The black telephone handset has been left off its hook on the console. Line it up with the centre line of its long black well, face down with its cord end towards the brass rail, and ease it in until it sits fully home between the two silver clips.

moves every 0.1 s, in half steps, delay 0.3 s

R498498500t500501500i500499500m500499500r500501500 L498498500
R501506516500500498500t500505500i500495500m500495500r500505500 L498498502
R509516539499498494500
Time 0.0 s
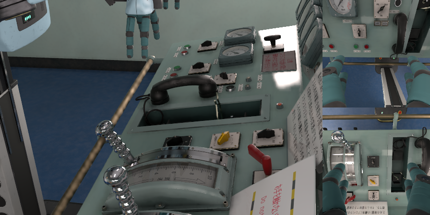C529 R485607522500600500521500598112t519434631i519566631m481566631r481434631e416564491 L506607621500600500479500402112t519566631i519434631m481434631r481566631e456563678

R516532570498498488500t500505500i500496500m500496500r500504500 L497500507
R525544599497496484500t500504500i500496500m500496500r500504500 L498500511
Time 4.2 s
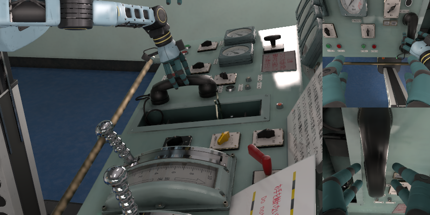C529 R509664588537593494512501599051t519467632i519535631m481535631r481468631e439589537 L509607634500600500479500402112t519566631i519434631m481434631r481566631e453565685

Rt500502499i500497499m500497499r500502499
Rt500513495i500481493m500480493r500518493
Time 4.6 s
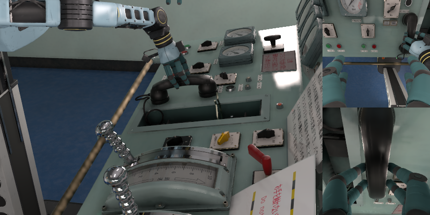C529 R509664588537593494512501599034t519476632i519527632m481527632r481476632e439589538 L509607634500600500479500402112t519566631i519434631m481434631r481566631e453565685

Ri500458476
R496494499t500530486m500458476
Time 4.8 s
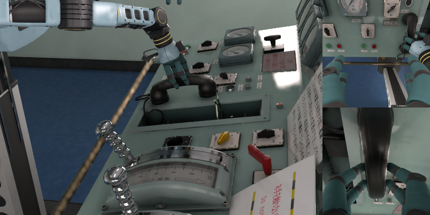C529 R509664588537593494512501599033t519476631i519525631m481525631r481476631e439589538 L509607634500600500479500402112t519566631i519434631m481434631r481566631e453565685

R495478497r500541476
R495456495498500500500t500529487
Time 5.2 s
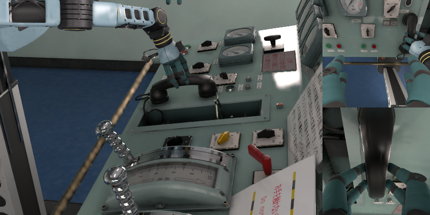C529 R509664588537593494512501599031t519477630i519525631m481525631r481478631e439589537 L509607633500600500479500402112t519566631i519434631m481434631r481566631e453565685

R511402447500504500500
R521410430500504500500
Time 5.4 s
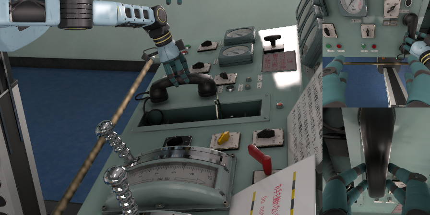C529 R509662588537593494512501599031t519478630i519525631m481523631r481478631e439588537 L509607633500600500479500402112t519566631i519434631m481434631r481566631e453565685

R530426414500506500500
R536444403500506500500
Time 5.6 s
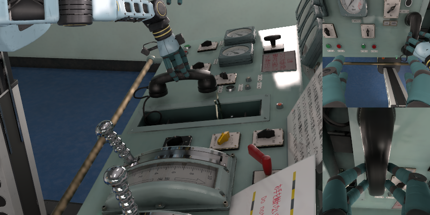C529 R509654586537593494513502599031t519478630i519525631m481523631r481478631e439582532 L509607634500600500479500402112t519566631i519434631m481434631r481566631e453565685

R536462399500508500500
R530476400500508498500
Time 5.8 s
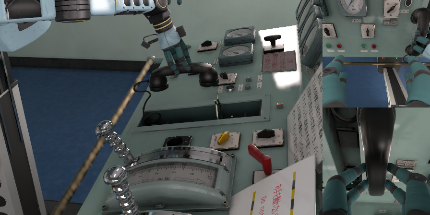C529 R511649582537593493514502599031t519478630i519525631m481523631r481478631e439581531 L509607633500600500479500402112t519566631i519434631m481434631r481566631e453565685

R523490409500508498500
R517498420i500457475m500461478
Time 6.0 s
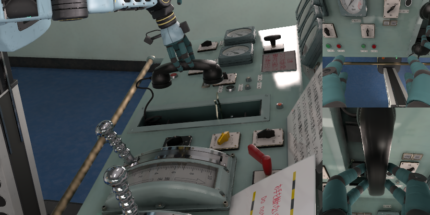C529 R514644575537593493515501599031t519478630i519525631m481523631r481478631e438579527 L509607633500600500479500402112t519566631i519434631m481434631r481566631e453565685

R511504435500504500500
R506504448500504500500
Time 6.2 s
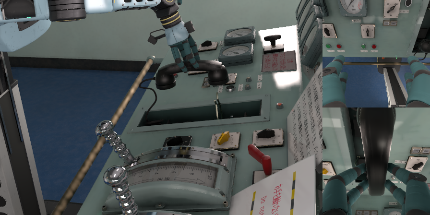C529 R517642567537593492517502599031t519478630i519525631m481523631r481478631e437578523 L509607633500600500479500402112t519566631i519434631m481434631r481566631e453565685

R502502465
R499500482
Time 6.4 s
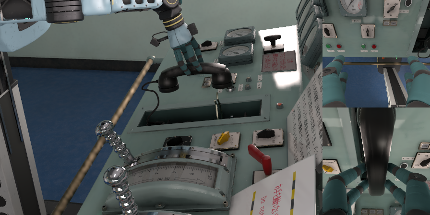C529 R519642560537592492519501598031t519478630i519525631m481523631r481478631e436578520 L509607633500600500479500402112t519566631i519434631m481434631r481566631e453565685

R497498492
hold
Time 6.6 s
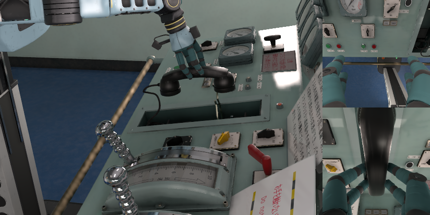C529 R520643555537593491520501598031t519478630i519525631m481523631r481478631e436579517 L509607633500600500479500402112t519566631i519434631m481434631r481566631e453565685

hold
hold
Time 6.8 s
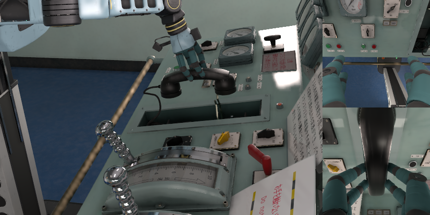C529 R520643554537593491521501598031t519478630i519525631m481523631r481478631e436579517 L509607633500600500479500402112t519566631i519434631m481434631r481566631e453565685

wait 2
R494496501
hold
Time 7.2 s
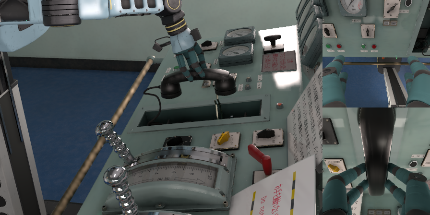C529 R520643554537593491521501598031t519478630i519525631m481523631r481478631e436579517 L509607633500600500479500402112t519566631i519434631m481434631r481566631e453565685

hold
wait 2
R500514498501498494500
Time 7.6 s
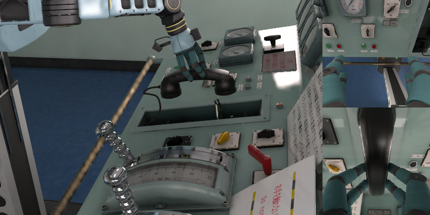C529 R520643554537593491521501598031t519478630i519525631m481523631r481478631e436579517 L509607633500600500479500402112t519566631i519434631m481434631r481566631e453565685

R504534497502498489500
R507556495502498488500
R509570494
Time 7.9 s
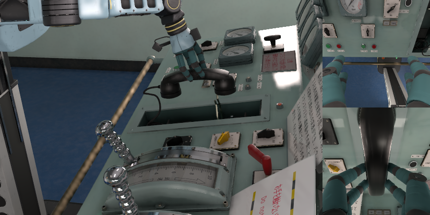C529 R520643554537592491521501598031t519478630i519525631m481523631r481478631e436579517 L509607633500600500479500402112t519566631i519434631m481434631r481566631e453565685

R508572497
R508566497
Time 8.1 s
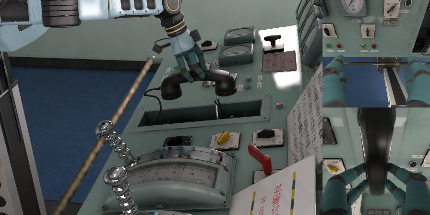C529 R520646554540591492520500598031t519478630i519525631m481523631r481478631e435581516 L509607633500600500479500402112t519566631i519434631m481434631r481566631e453565685

R506552497
R504540497
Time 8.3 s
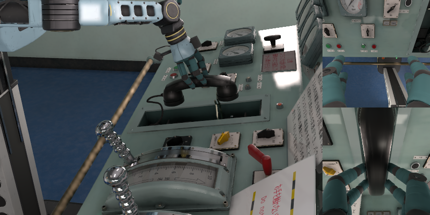C529 R522652553542590492520499598031t519478630i519525631m481523631r481478631e436584517 L509607633500600500479500402112t519566631i519434631m481434631r481566631e453565685

R502530498
R500524498
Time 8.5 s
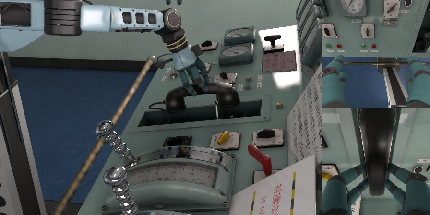C529 R522657553542590492520499598031t519478630i519525631m481523631r481478631e436587518 L509607633500600500479500402112t519566631i519434631m481434631r481566631e453565685

R500522498
R500526498
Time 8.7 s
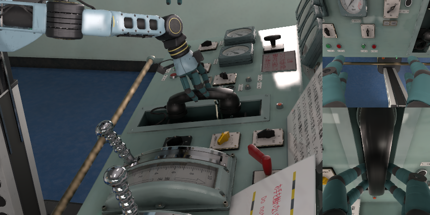C529 R523660553542590492520499598031t519478630i519525631m481523631r481478631e436588519 L509607633500600500479500402112t519566631i519434631m481434631r481566631e453565685

R502532498
R504534497
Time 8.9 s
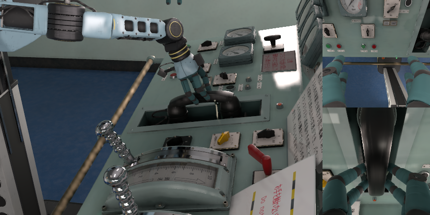C529 R523662553543590492520499598031t519478630i519525631m481523630r481478631e437590519 L508606633500600500479500402112t519566631i519434631m481434631r481566631e453565685

R504536497
R504534497
